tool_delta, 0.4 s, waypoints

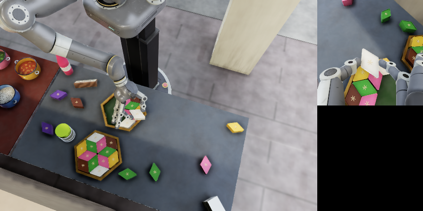R -94 1119 451, 35 80 -50, -82 0 -57, 45, tips 0 -36 176, 30 119 162, 0 32 178, -30 118 163. Camera 2034, 1 92 40, 100 -2 0

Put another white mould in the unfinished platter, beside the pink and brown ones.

R409511432534500455485t500502500i500500500m500496499r500502499
